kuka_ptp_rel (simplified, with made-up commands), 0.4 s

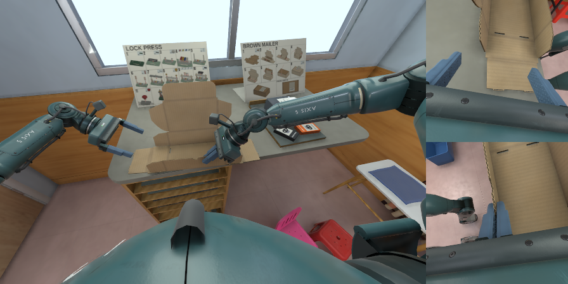R joints 103 40 -121 114 -62 28 -39, 403 -23 49, 1 67 -74, 100 0 1, 3. L joints 57 51 -54 72 -59 84 -83, 510 234 57, -8 -80 -59, -100 10 0, 110. Torso joints 346. Base. Head -7 46. Camera 109 -10 435, 69 -8 -72, -12 -99 0

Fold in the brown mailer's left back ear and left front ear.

R: PTP_REL {A1 0.24, A2 0.01, A3 -0.05, A4 0.18, A5 -0.09, A6 -0.01, A7 0.26}
R: GRIP(0.4)
L: PTP_REL {A1 4.46, A2 -8.21, A3 -4.31, A4 -4.88, A5 -4.85, A6 9.00, A7 -7.25}
